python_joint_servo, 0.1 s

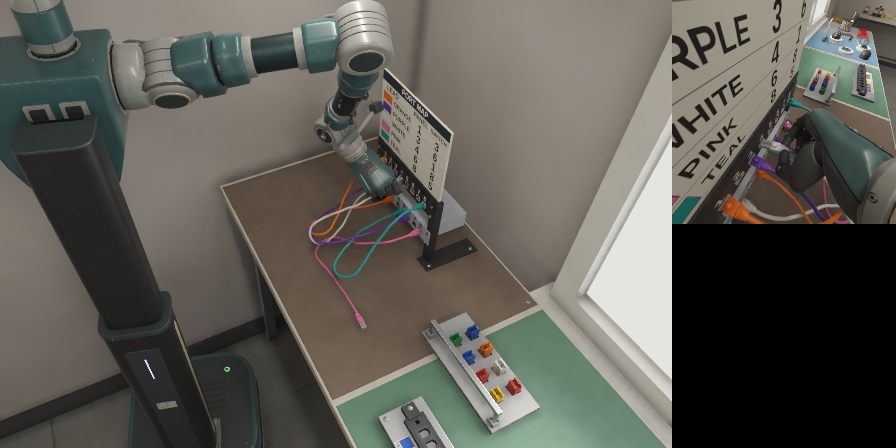R joints 33 104 -96 112 -135 65 25, 123 -613 976, 24 -41 -88, -92 -38 -7, 0, tips 16 38 106, 19 55 109, 7 46 63, -10 44 55, -22 42 51. Torso joints 881. Base. Camera -835 -305 1908, 67 -12 -73, -18 -98 0
arm.servo_j([0.576, 1.823, -1.680, 1.956, -2.350, 1.138, 0.436])
arm.gripper.move(0.000)
arm.move_thumb(0.016, 0.038, 0.106)
arm.move_index(0.019, 0.055, 0.109)
arm.move_middle(0.007, 0.046, 0.063)
arm.move_ring(-0.010, 0.044, 0.055)
arm.move_little(-0.022, 0.042, 0.051)
torso.move(0.881)
base.move(0.000, 0.000, 0.000)

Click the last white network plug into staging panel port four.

arm.servo_j([0.576, 1.824, -1.680, 1.958, -2.352, 1.142, 0.438])
arm.gripper.move(0.001)
arm.move_thumb(0.021, 0.058, 0.092)
arm.move_index(0.024, 0.035, 0.093)
